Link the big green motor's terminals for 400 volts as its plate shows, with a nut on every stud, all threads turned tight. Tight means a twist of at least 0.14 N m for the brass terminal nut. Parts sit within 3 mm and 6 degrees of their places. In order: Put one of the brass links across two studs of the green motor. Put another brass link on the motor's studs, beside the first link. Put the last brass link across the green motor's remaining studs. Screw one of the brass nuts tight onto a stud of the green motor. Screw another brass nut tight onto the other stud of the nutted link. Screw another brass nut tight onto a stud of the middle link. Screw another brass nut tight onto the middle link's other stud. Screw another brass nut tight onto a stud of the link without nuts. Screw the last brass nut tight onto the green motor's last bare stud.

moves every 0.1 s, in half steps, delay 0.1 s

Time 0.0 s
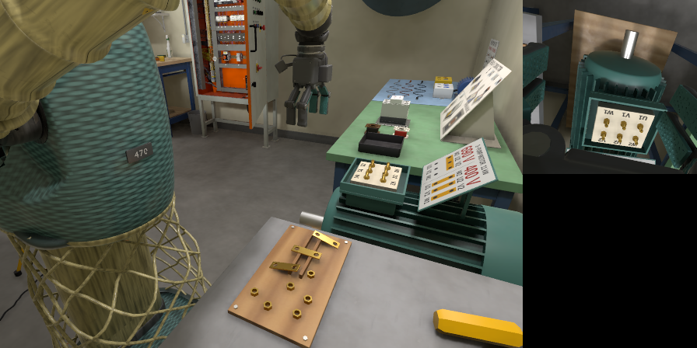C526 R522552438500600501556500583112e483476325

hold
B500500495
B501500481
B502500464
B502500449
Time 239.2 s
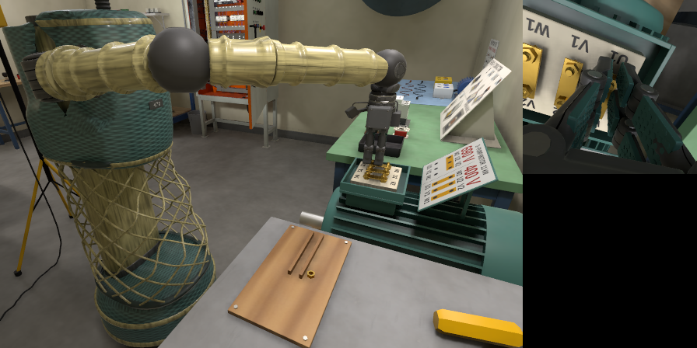C526 R569582442500600500558500581008e457512400

R500500500500600498500
R500500500500602498500
R500500500500602500500
R500500500500602500500
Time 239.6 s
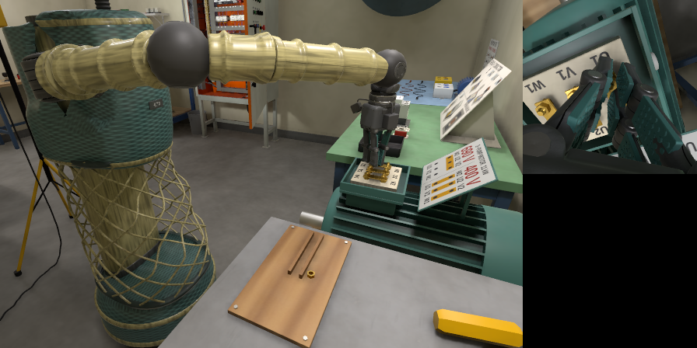C526 R569582442500600500598500518008e457510400

R500500500498602500500e498494502
R500498500498600500500
R500498500500602500500
R500498500500602498500
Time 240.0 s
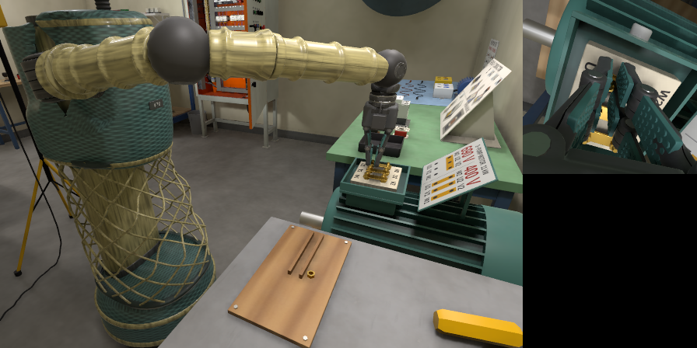C526 R569582442500600500588500452008e458509401

R500498500498600498500
R500498500498600500500
R500498500500602500500
R500498500500600498500
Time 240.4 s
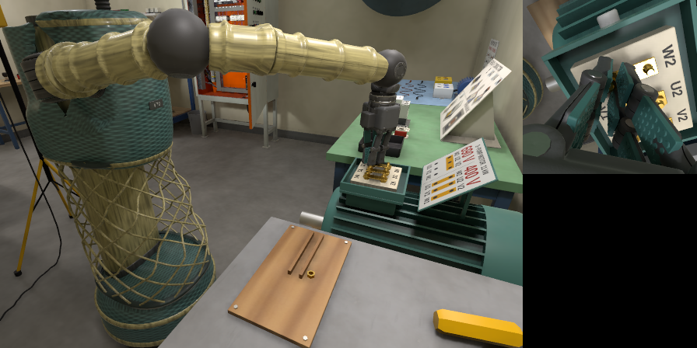C526 R569582442500600500519500402008e458505402

R500498500500600498500
R500498498500602498500
R500498500498602500500
R500498500498602500500
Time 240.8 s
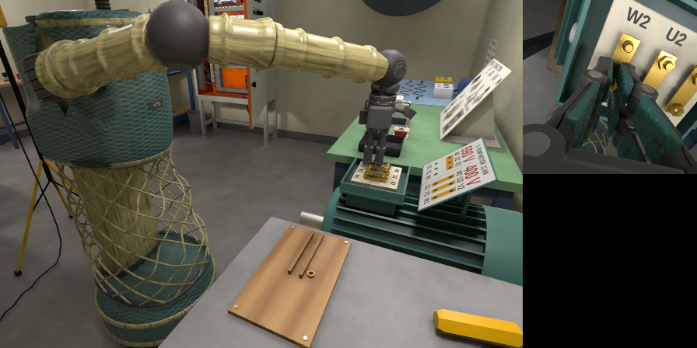C526 R569582442500600500445500417008e458501403

R500498500500602498500
R500498500500600498500
R500498498498602500500
R500498500498602500500
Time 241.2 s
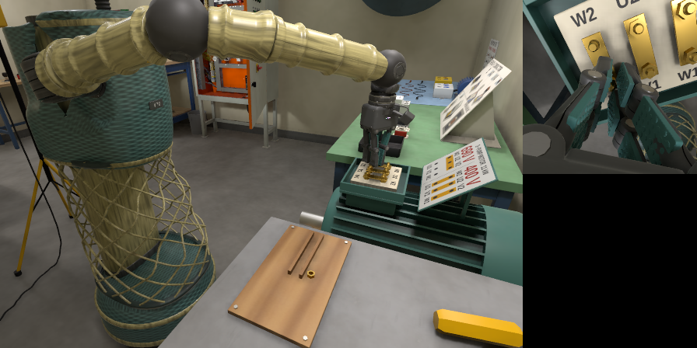C526 R569582442500600500403500478009e458497405

R500498500500588500500
R500498498500564500500
R500498498500538500500
hold
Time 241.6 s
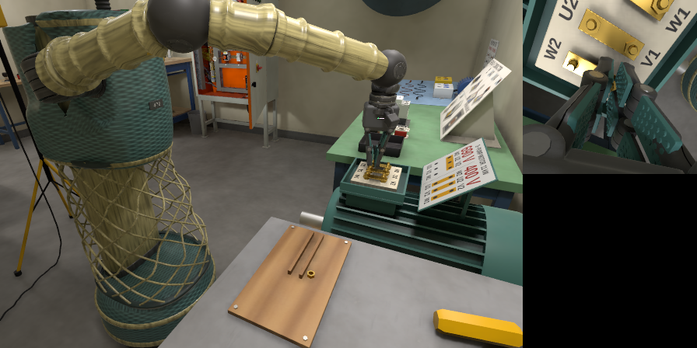C526 R569582442500600500405500531006e458495407

hold
R500498500498490500500
R500498500498478500512
R500498500500482500500
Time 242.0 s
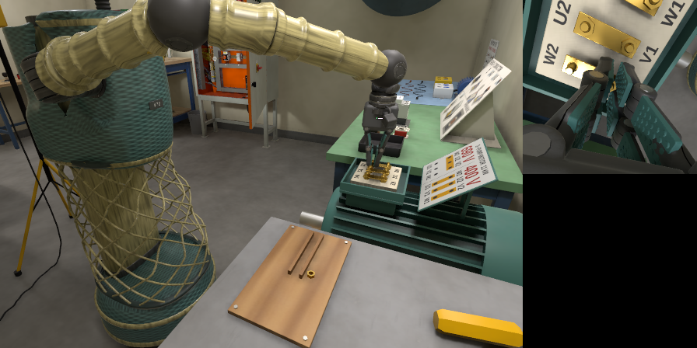C526 R569582442500600500405500532006e458494407

hold
hold
hold
hold
hold
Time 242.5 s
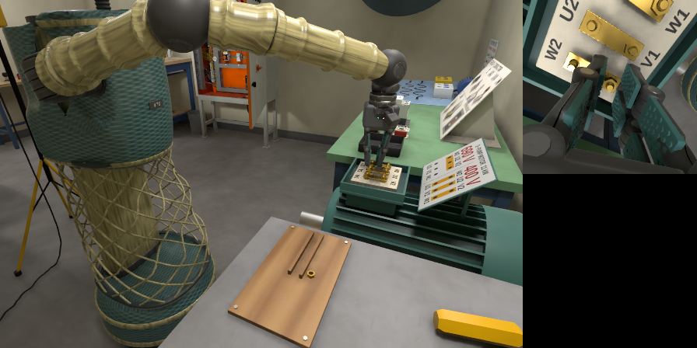C526 R569582442500600500404500527018e458495407

R500484500
R498470496500494500500
R488464480500472500500
R475470460500448500516
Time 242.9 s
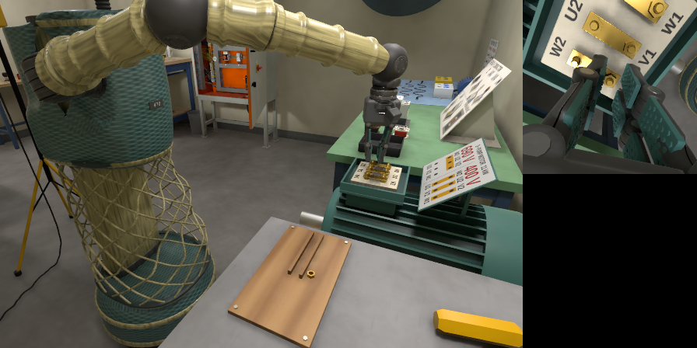C526 R568577440500600500402500517018e456492405

R467480443500434500500
R463490437500430500500
R463496435500426502500
R463500435500420502500
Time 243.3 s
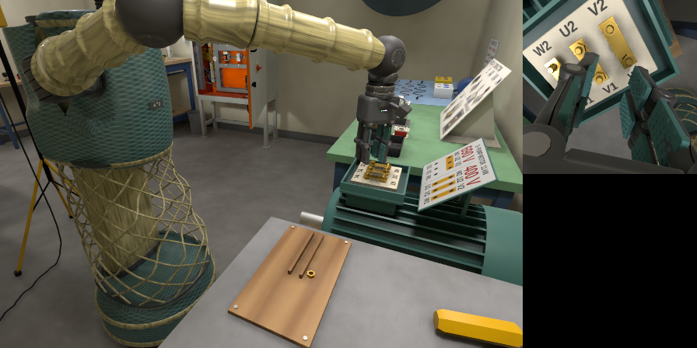C526 R561574427500600500406500465034e447492393

R463502437500418502500
R461504435500416500500
R461506435500412500500
R463508435500408502500
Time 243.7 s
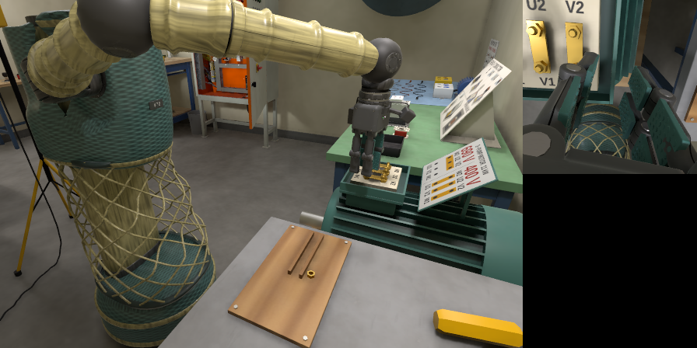C526 R552575412501600500447500415034e438495381

R463512437500408502500
R463514437500408502500
R463512435500406502500
R463512435500404500500
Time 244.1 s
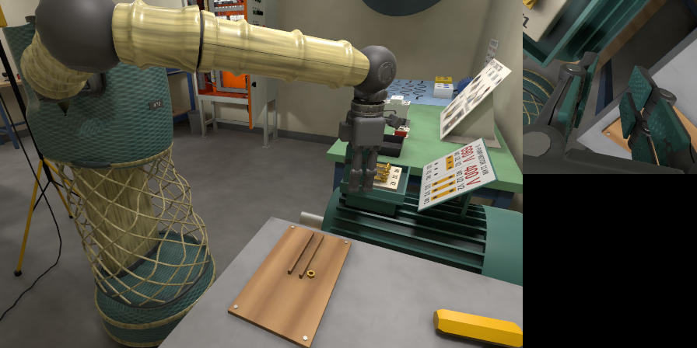C526 R544577398500600500516500401034e428500372

R463514439500408500500
R465514439500410502500e461524467
R465514441500410502500e463526469
R465514439500410500500e459522469
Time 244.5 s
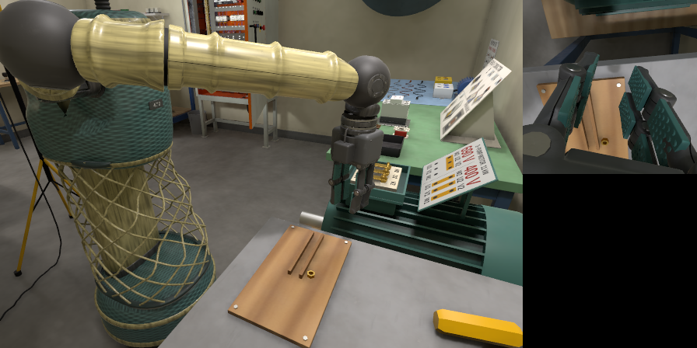C526 R537580386500600500570500429034e421504366

R463514439500410500500e459520471
R463512437500410502500e462518475
R463514437498410502500e458520475
R465514437500412500500e460516477
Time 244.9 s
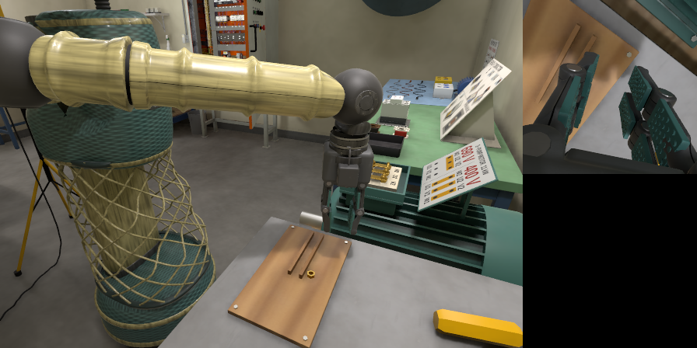C526 R528584370500600500600500498034e409509358

R465514441500416500500e462514479
R469512445500420500500e466518481
R473514453500422502500
R477516462500426502500
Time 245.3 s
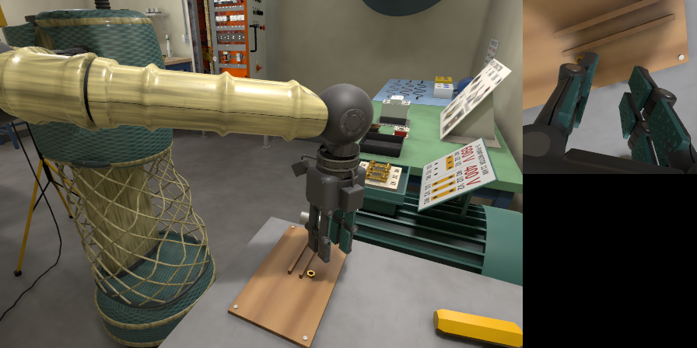C526 R521587357500600500582500557034e402513354

R484516474498430500500
R490516486498436500500
R494512494500458500500
R498508496
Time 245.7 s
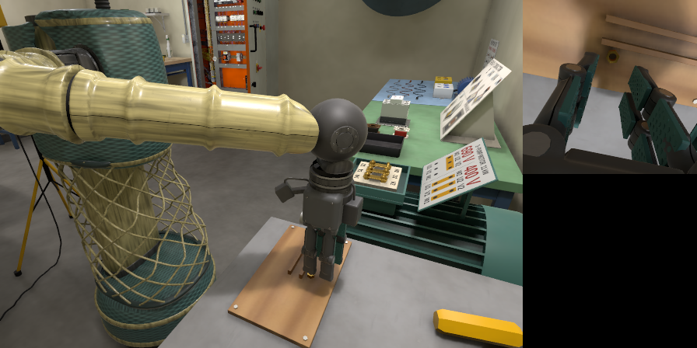C526 R518590353500600500551500586034e399515353

hold
hold
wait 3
R500498502
R500498504
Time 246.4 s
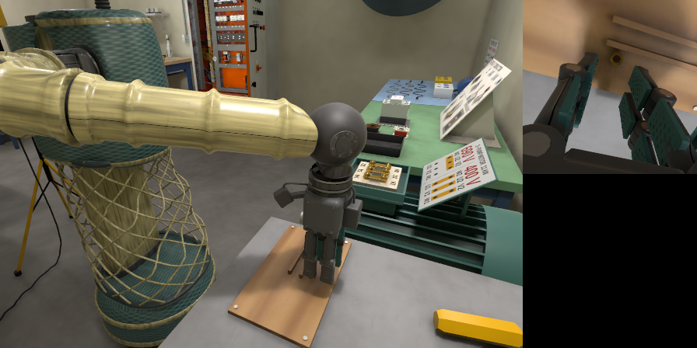C526 R518591353500600500549500587034e399515352

hold
hold
R500510502500500500487
R500522502
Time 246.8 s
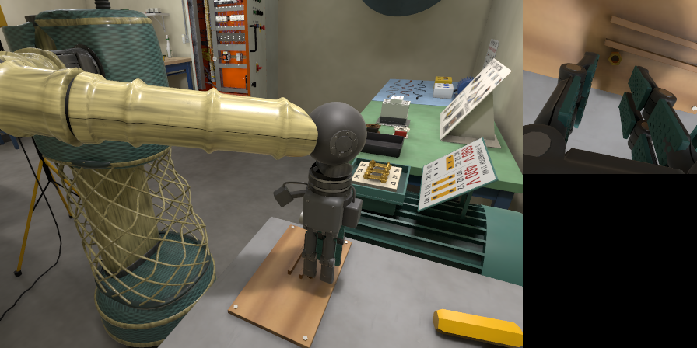C526 R518592353500600500549500587033e399516352

R500528502
R502524502
R500514502
R500504500
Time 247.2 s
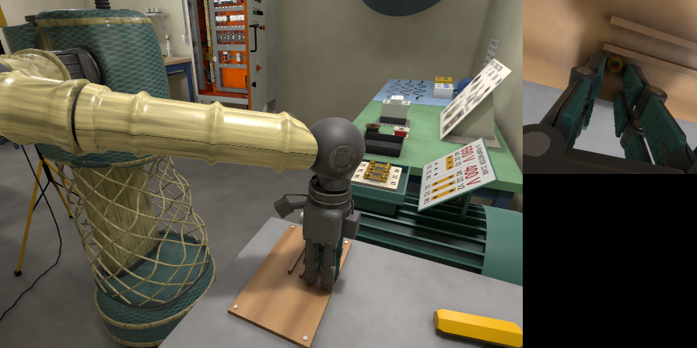C526 R518597353500600500549500587021e400518353

R500500500
hold
R500500502500500500479
R500498502
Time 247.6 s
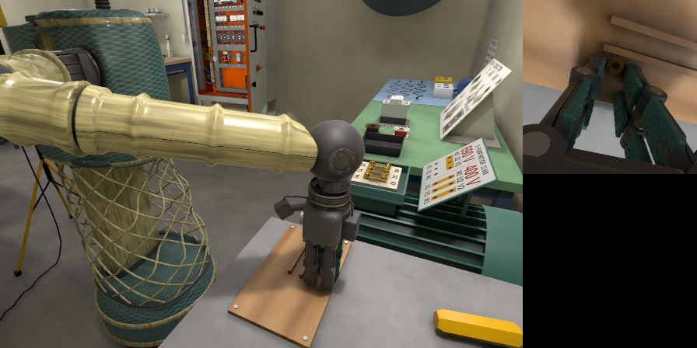C526 R518597353500600500549500587015e400518353

hold
hold
hold
hold
R504476506
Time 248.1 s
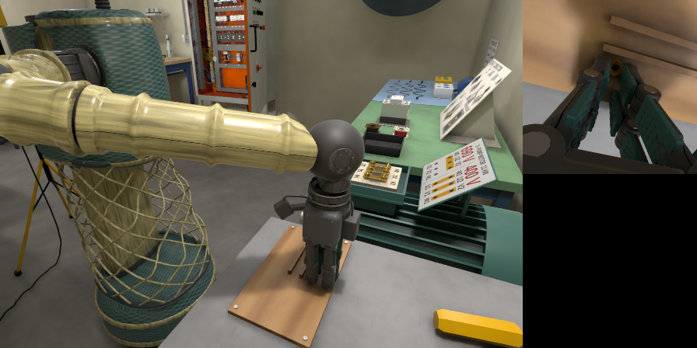C526 R518597353500600500549500587012e400518353

R512454516
R531450541498502500500
R551460565498504500500
R563468579500506502500
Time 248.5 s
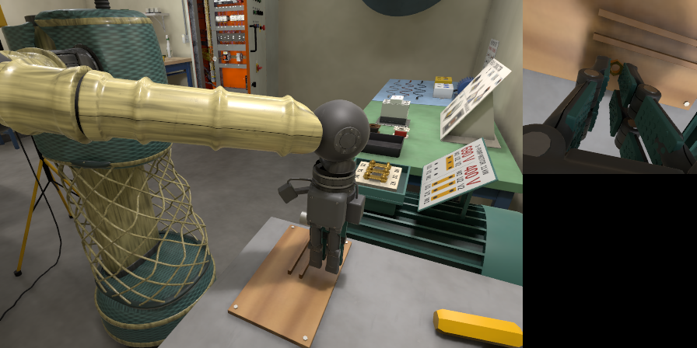C526 R522590357501600500549500587012e402514354

R562474583e565494535
R562476583500504498500
R562476581500506498500
R564474581500506500500
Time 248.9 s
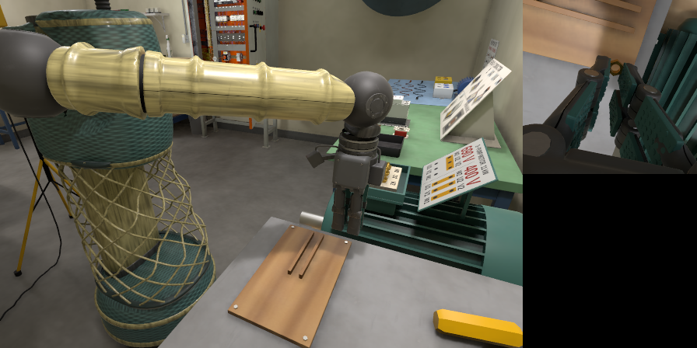C526 R537583377500600500553500585012e420511364

R564476583500506500500
R564478583500506498500
R562478583500506498500
R562478581500506500500
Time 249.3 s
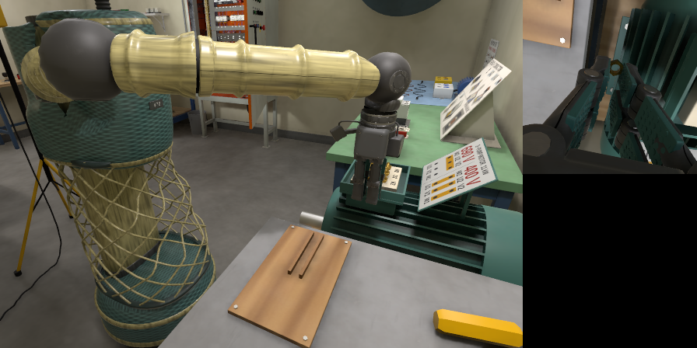C526 R550578393500600500556500583012e432509372

R562480581500506500500
R564482583498504498500
R564486583498504498500
R562490581500506498500
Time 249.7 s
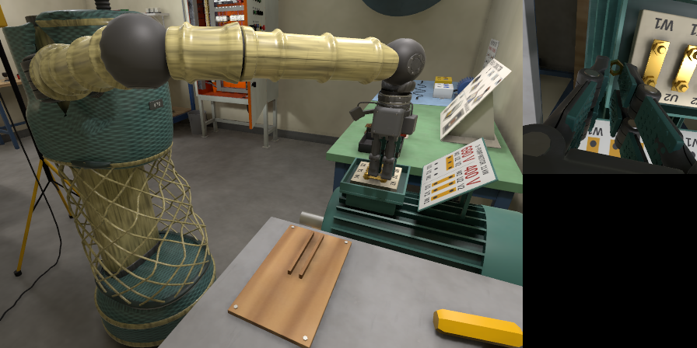C526 R566574414500600500560500580012e450507391

R561494579500506498500
R553498569500504500500
R543502557500504500500
R529512539500506498500
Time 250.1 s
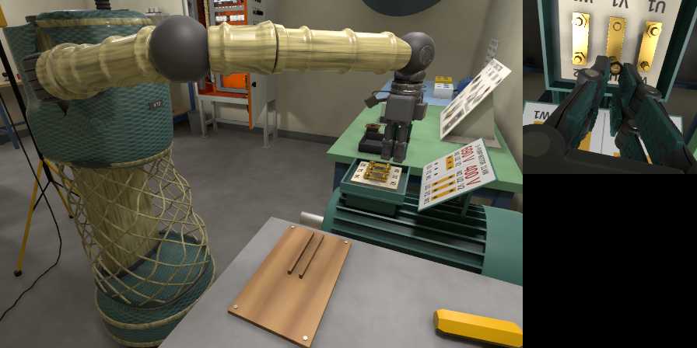C526 R578573430499600500563500577012e462509407

R516520522
R506518508
R502512502
R500510500
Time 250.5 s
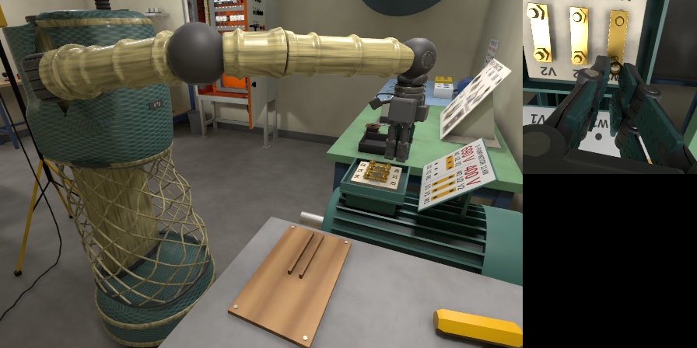C526 R581576434500600500565500576012e464511410

R500508500
hold
hold
hold
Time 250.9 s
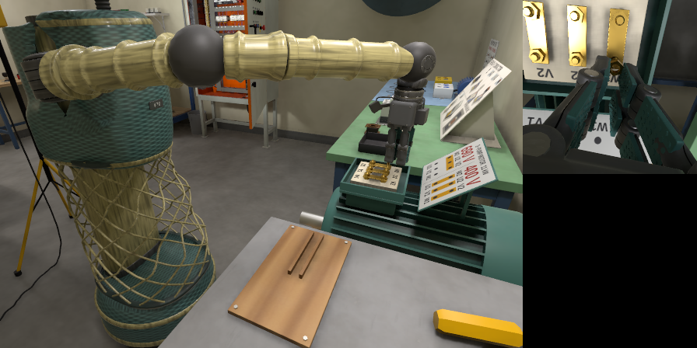C526 R582578434500600500565500576012e464512410

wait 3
R498502502
R498506502
R498508500
R500506500
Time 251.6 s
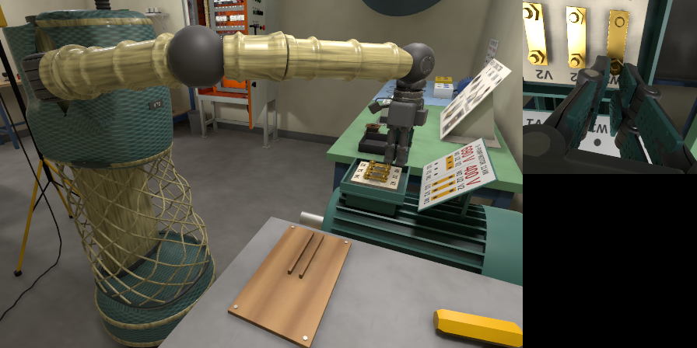C526 R581579434500600500565500576012e464513409

R500506500
R500506500
R500508500
R498510500
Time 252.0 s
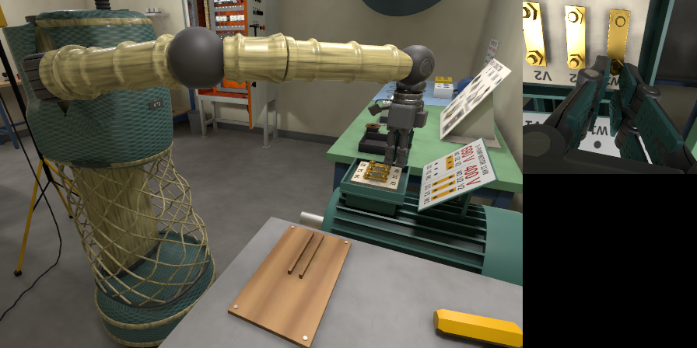C526 R581580434500600500565499576012e464513409

R498506502
hold
hold
R498500500500500502510
R498500500500500502508
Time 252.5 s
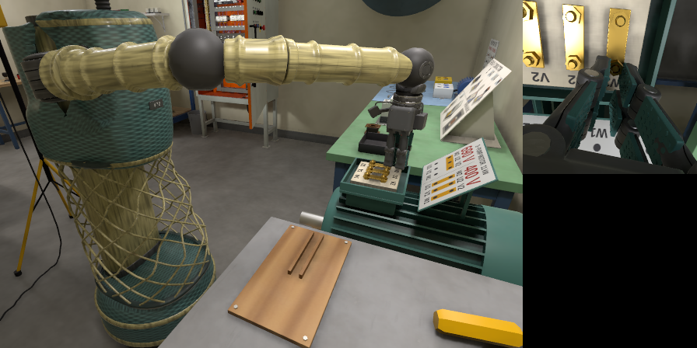C526 R582581434500600500565499576012e464514410

hold
hold
R498498506498494500500
R492500512500484500500
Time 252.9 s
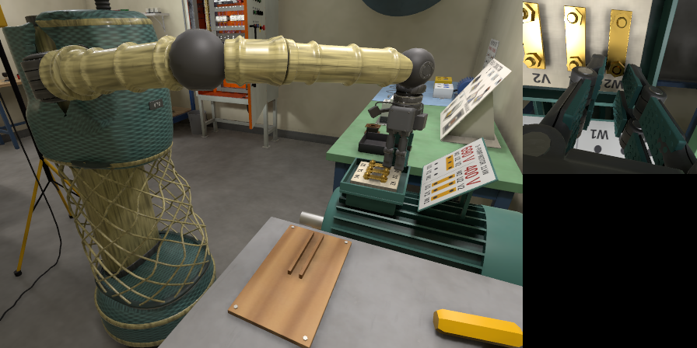C526 R581581434500600500565500576020e464513410

R486500514500470500500
R484500512500456500500
R488498508500448500500
R494500504500446500500
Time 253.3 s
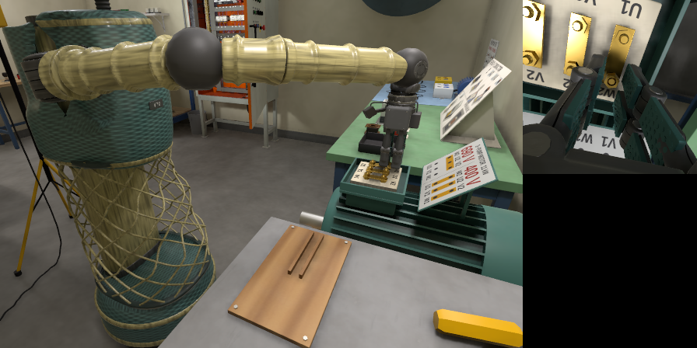C526 R578581437500600500542500591020e462513407

R498500502500460500500
R500500500500482500500
R500500500500496500480
hold
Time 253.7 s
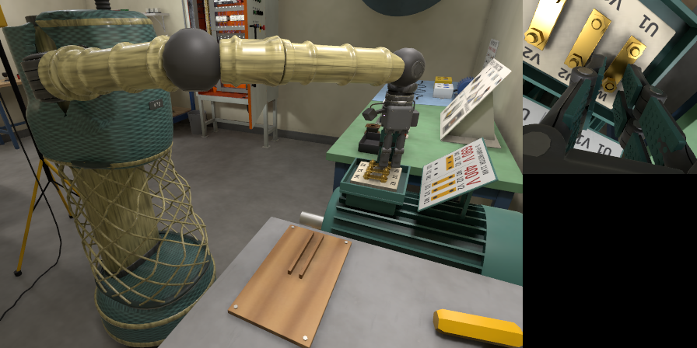C526 R578581437501600500519500598020e462513406

hold
hold
hold
hold
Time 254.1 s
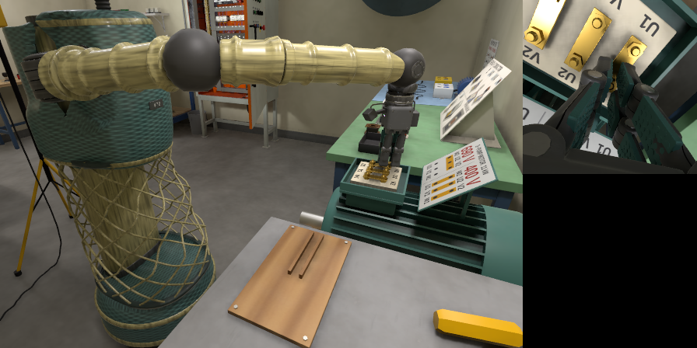C526 R578581437501600500519500598008e462514406

R500498502500542500500
R500500502500584500500e502488506
R500500500500598500500
R500500500500598500500
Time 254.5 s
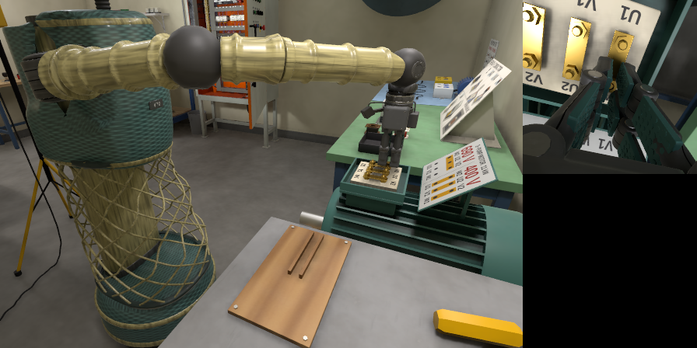C526 R578581437500600500557500582008e462512407

R500500500500598498500
R500500500500600498500
R500500500500598498500
R500500500500600498500
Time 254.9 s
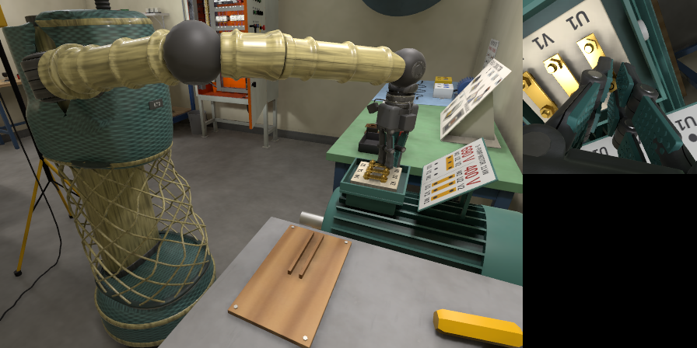C526 R578581437500600500599500511008e462510408

R500500500500600498500
R500500500500598500500e502484508
R500500500500598500500
R500500500500598498500
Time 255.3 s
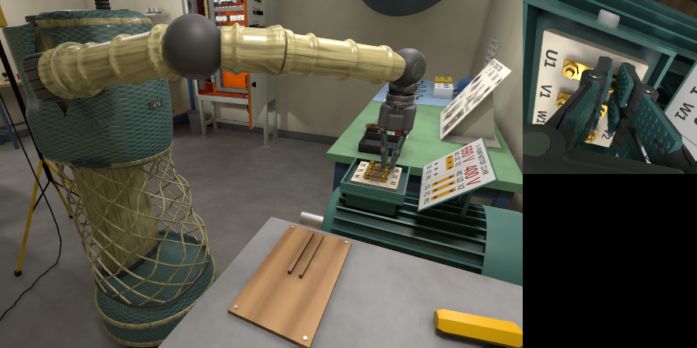C526 R578581437500600500580500439008e463507409

R500500500500600498500
R500500500500602498500
R500500500500602500500
R500500500500602500500
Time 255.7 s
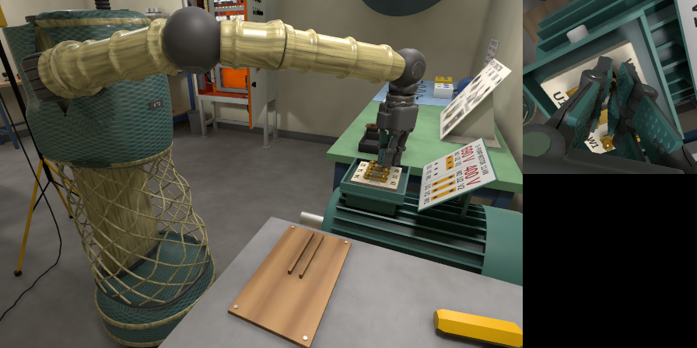C526 R578581437500600500515500401008e463504410

R500500500498604498500
R500500500498604500500
R500500500500604500500
R500500500500602498500
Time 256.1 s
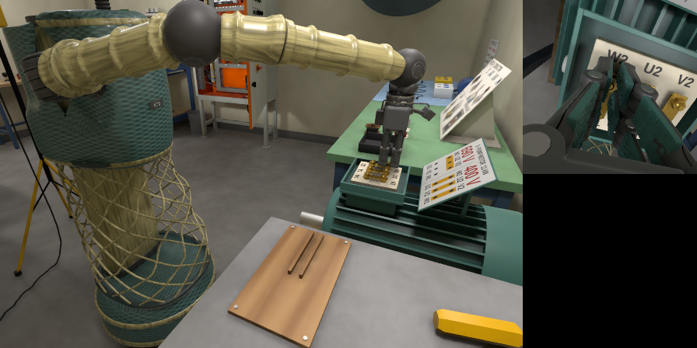C526 R578581437500600500447500415008e463502411

R500500500498604498500
R500500500498604500500e500476516
R500500500500604500500
R500500500500602500500
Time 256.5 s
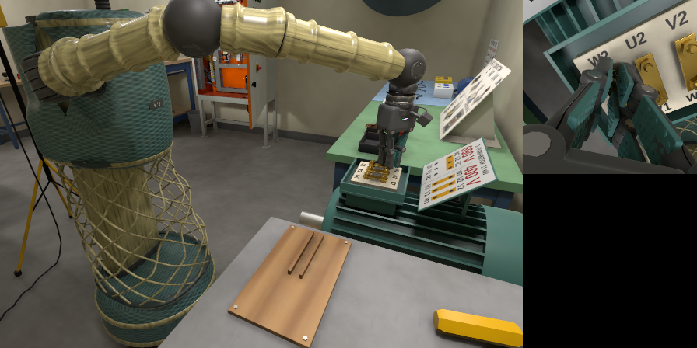C526 R578582437500600500401500488008e463497414

R500500500500604500500
R500500500498598498500
R500500500498580498500
R500500500500556500510
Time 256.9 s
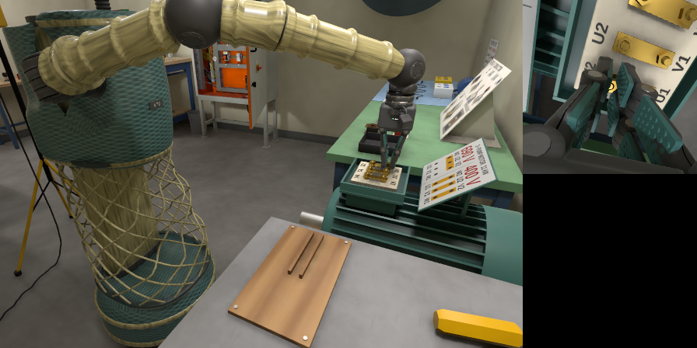C526 R578582437500600500414500551008e463494416

R500500500500528500509
hold
hold
R500498502500486500500
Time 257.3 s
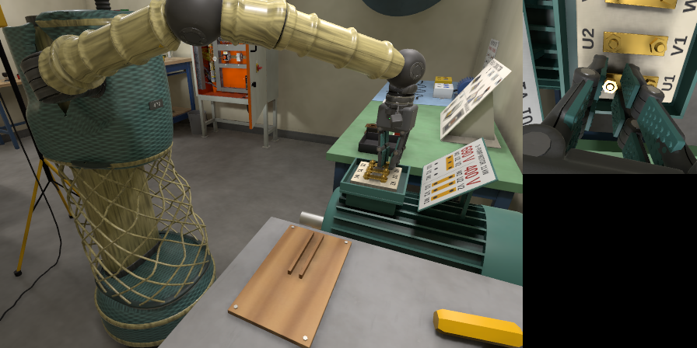C526 R578582437500600500425500566017e463493417

R500500500500446500500
R500500500500412500500
R500500500500398502500
R500500500500396502500
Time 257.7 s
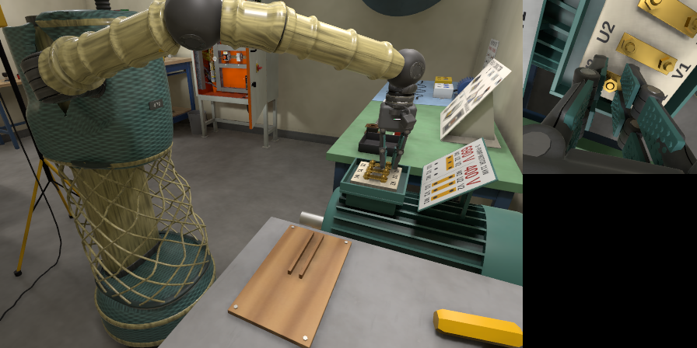C526 R578582437500600500401500514017e463496415

R500500500500398500500
R498500500500396500500
R498500502500394500500
R500500502500396500500
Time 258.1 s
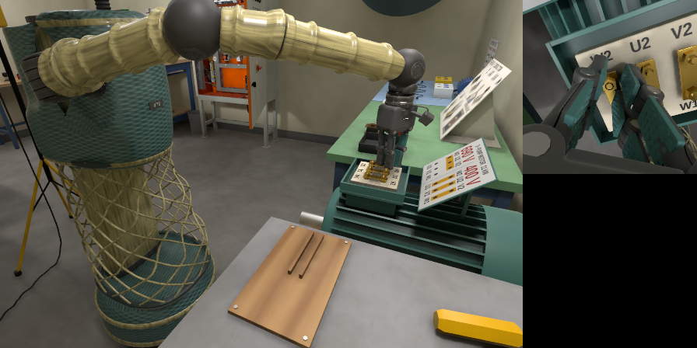C526 R578582437500600500415500448017e463499413

R500500500500396502500
R500500500500396502500
R500500500500396500500
R500500500500396500500
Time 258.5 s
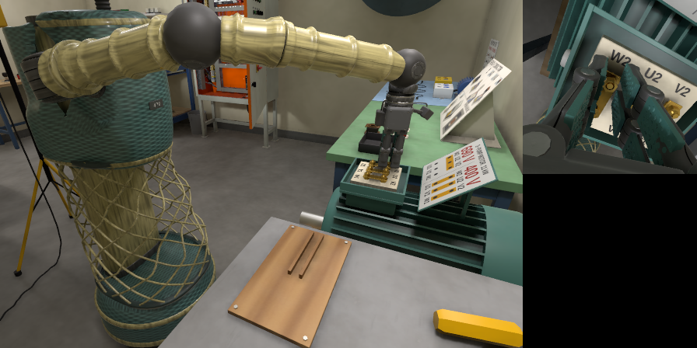C526 R578582437500600500488500401017e462504410

R500500502500398500500
R500500500500400500500
R500500500500402502500
R500500500500400502500
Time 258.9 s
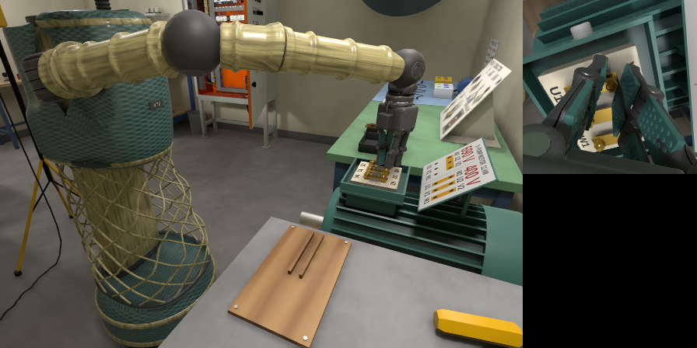C526 R578582437500600500561500421017e462507409

R500500502500400500500
R500500500500402500500
R500498500500402500500
R500500500500400500500
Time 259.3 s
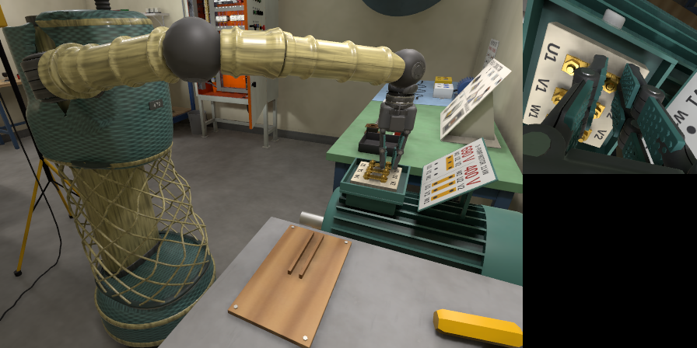C526 R578582437500600500599500485017e462510408

R500500502500402502500
R500500502500400502500
R500500502500400500500
R498500500500402500500
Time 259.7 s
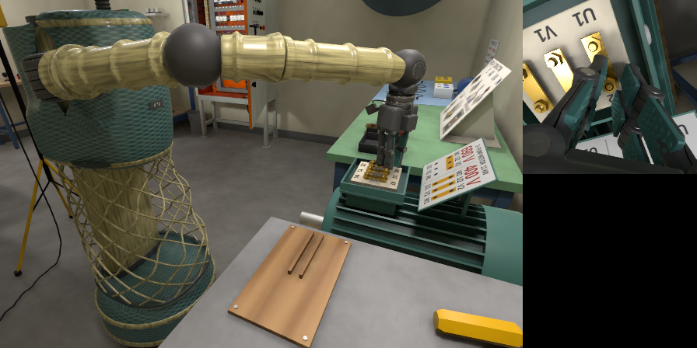C526 R578582437500600500582500558017e462512407

R498500500500402500500
R500500500500410500500e502518496
R500500502500428500500
R500500500498450500483
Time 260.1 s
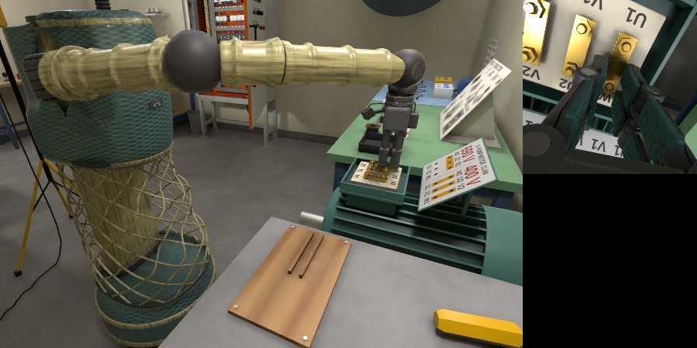C526 R578582437500600500535500594017e462514406

R500498500498478500500
hold
hold
hold
